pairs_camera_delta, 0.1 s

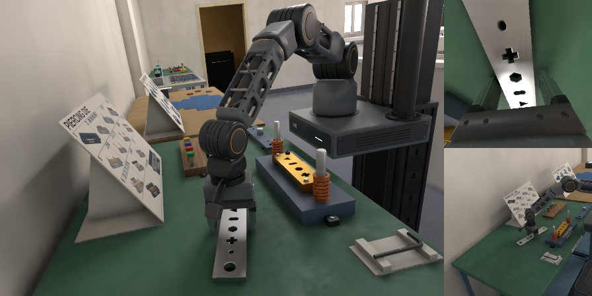R 23 158 600, 11 93 35, -99 7 12, 72. Base. Camera 371, -11 -93 -34

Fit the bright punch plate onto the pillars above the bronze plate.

position x=+0 y=+0 z=+0 grip=-40 | base forward=+0 left=+0 turn_left=+0.0
